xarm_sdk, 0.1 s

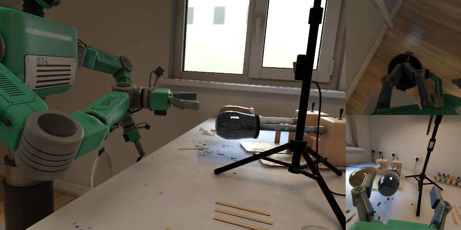R 578 -42 950, 100 10 0, 10 -99 -9, 115. L 308 429 615, 38 18 -91, 43 -90 0, 2. Camera 602 -862 1052, -11 98 -18, 99 12 5
right.set_servo_cartesian([578.0, -42.3, 950.2, -88.7, -85.1, -85.6])
right.set_gripper_position(842)
left.set_servo_cartesian([308.3, 429.4, 614.6, -179.9, -24.7, 25.4])
left.set_gripper_position(17)

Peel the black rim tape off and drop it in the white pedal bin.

right.set_servo_cartesian([578.2, -42.2, 950.1, -88.2, -85.1, -86.0])
left.set_servo_cartesian([290.7, 429.5, 559.9, -180.0, -23.1, 27.0])
left.set_gripper_position(0)
